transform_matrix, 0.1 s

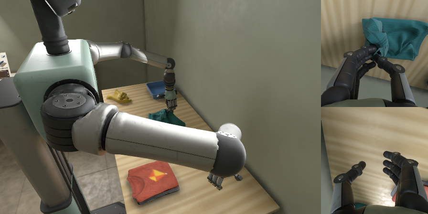R 597 -221 124, 14 0 -99, -93 -34 -13, 42, tips 0 -31 145, 23 29 147, 0 29 147, -23 28 147. L 570 336 165, 1 -11 -99, -13 99 -11, 0, tips 0 6 143, 23 -4 145, 0 -13 148, -23 -2 144. Base. Camera 151 -612 897, 28 77 -57, 94 -34 0
right matrix: 0.331 -0.933 0.142 0.597 -0.942 -0.335 -0.004 -0.221 0.052 -0.132 -0.990 0.124; gripper: 0.042; thumb: 0.000 -0.031 0.145; index: 0.023 0.029 0.147; middle: 0.000 0.029 0.147; ring: -0.023 0.028 0.147
left matrix: -0.991 -0.130 0.005 0.570 -0.130 0.985 -0.111 0.336 0.009 -0.111 -0.994 0.165; gripper: 0.000; thumb: 0.000 0.006 0.143; index: 0.023 -0.004 0.145; middle: 0.000 -0.013 0.148; ring: -0.023 -0.002 0.144
base: 0.000 0.000 0.000

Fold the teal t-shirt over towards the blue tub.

right matrix: 0.331 -0.933 0.142 0.597 -0.942 -0.335 -0.004 -0.221 0.051 -0.132 -0.990 0.124; thumb: 0.000 -0.030 0.145; middle: 0.000 0.028 0.147; ring: -0.023 0.029 0.147
left matrix: -0.991 -0.130 0.005 0.566 -0.129 0.980 -0.151 0.360 0.015 -0.150 -0.989 0.157; thumb: 0.000 -0.002 0.140; index: 0.023 -0.002 0.144; middle: 0.000 -0.001 0.143
